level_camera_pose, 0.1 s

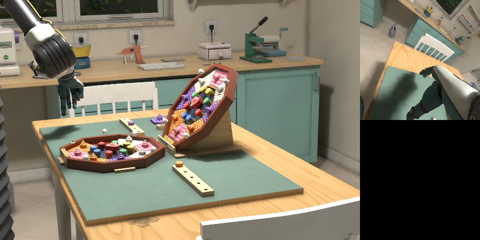R -405 454 2072, 0 100 0, 7 0 100, 96, tips 15 -12 123, 24 106 124, 6 106 125, -10 40 66, -22 39 59. Base. Camera 1331, 0 24 97, 100 2 0
R399613768500600500507500600096t500500500i500500500m500500500r500500500l500500500 B500500500

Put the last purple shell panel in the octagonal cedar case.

R401613769500600500510500599095t500506501i500490501m500492500
